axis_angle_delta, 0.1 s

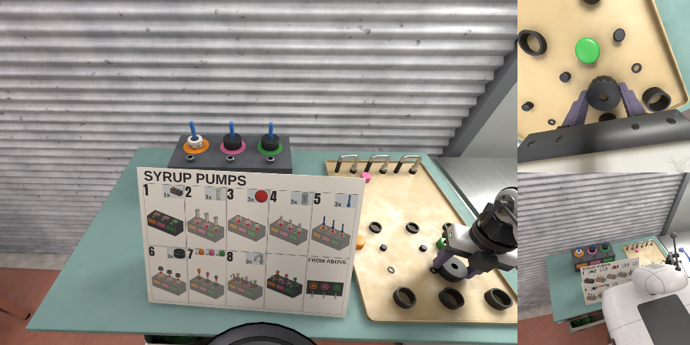R 511 -444 25, 0 0 -100, -38 -93 0, 52. Base. Camera 252 2 568, 72 1 -69, 2 -100 0

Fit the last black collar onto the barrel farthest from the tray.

position: 0.1 0.2 1.6; rotation: 0.00 0.00 1.00 0.5; gripper: 4.2
base: 0.0 0.0 0.0
